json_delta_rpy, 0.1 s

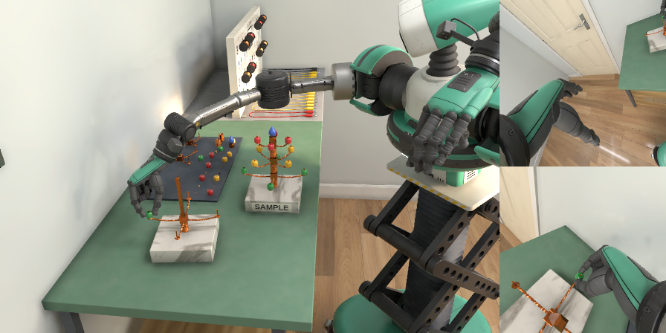R 757 -258 922, 9 24 -97, 94 -33 0, 4, tips 15 34 124, 16 61 125, 6 45 62, -11 43 56, -22 42 51. L 401 269 1187, 0 0 -100, -100 0 0, 96, tips 15 12 123, 21 -106 124, 4 -106 125, -13 -107 122, -28 -104 102. Base. Camera 995 698 1537, -43 -77 -47, -86 51 -6

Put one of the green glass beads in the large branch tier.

{"right": {"position": {"x": 0.1, "y": 0.0, "z": -0.4}, "grip": 0.00, "thumb": {"thumb_x": 0.0, "thumb_y": -3.0, "thumb_z": 1.1}, "index": {"index_x": 0.1, "index_y": 1.7, "index_z": 1.0}}}
